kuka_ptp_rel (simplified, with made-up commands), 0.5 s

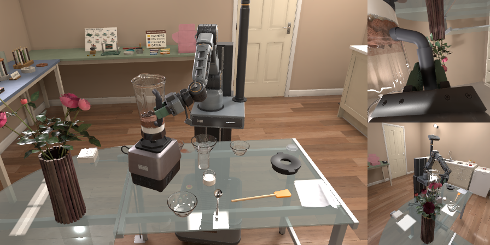R joints 2 23 106 -84 58 -61, 562 -177 417, 32 -85 -41, 93 37 -5, 27. Torso joints 587. Base. Camera 1635 140 927, -88 -17 -45, -18 98 -3

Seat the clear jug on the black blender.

PTP_REL {A1 1.01, A2 -9.98, A3 14.98, A4 -16.35, A5 -14.43, A6 6.91}
GRIP(0.0)
